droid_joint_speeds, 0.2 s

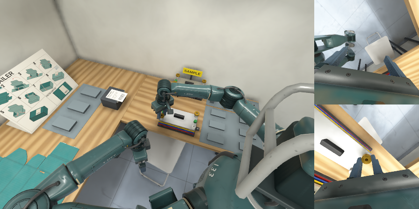R joints 85 4 -84 68 -96 93 51, 513 29 951, 0 1 -100, -21 98 0, 27. L joints 118 62 -112 135 -79 83 -26, 320 220 998, 0 0 -100, 100 -10 0, 110. Torso joints 393. Base. Camera 66 263 1654, 58 -26 -77, -39 -92 2

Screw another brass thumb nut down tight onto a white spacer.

[-0.03, 0.00, 0.04, 0.00, -0.05, 0.03, 1.93, 0.80, 0.00, 0.00, 0.00, 0.00, 0.00, 0.00, 0.00, 0.00, 0.000, 0.000, 0.000, 0.00]
